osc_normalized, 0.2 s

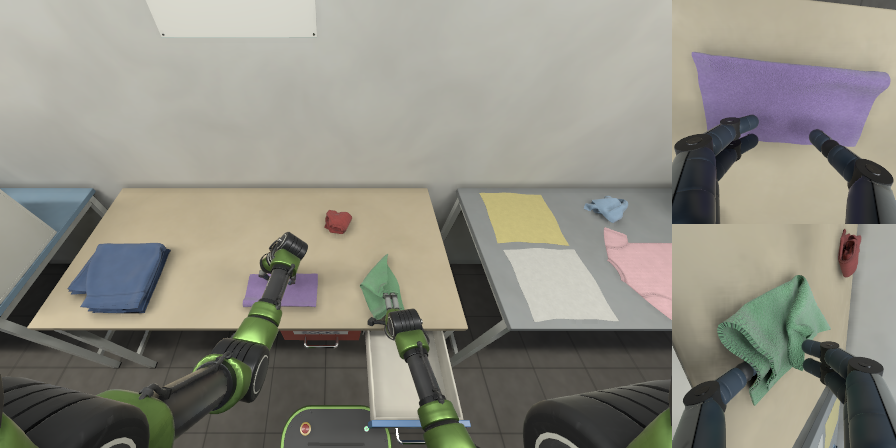R 485 -183 826, 78 0 -62, 62 0 78, 39, tips 0 -29 146, 12 27 146, -12 28 146. L 565 201 864, 6 0 -100, 0 100 0, 55, tips 0 37 146, 12 -36 146, -12 -36 146. Base. Head 0 52. Camera 109 0 1762, 62 0 -78, 0 -100 0

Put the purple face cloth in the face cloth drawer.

[-0.012, -0.065, 0.130, 0.000, 0.088, 0.000, 0.37, 0.000, 0.000, 0.000, 0.000, 0.000, 0.000, 0.000, 0.000, 0.000, 0.000, 0.000, 0.000, 0.000, 0.000, 0.000, 0.12, 0.000, 0.000, 0.000, 0.000, 0.000, 0.000, 0.000, 0.000, 0.000, 0.000, 0.000, 0.000, 0.000, 0.000]
